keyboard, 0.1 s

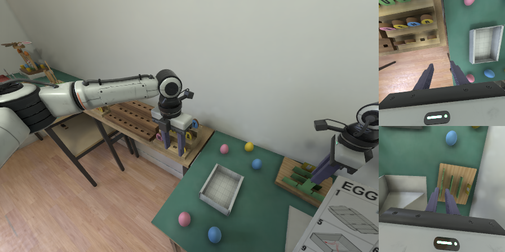R 433 449 264, 0 100 0, 62 0 78, 20. L -57 420 363, -1 100 0, 85 0 -53, 54. Base. Camera 568, 0 65 76, 100 0 0

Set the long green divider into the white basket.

R> f15
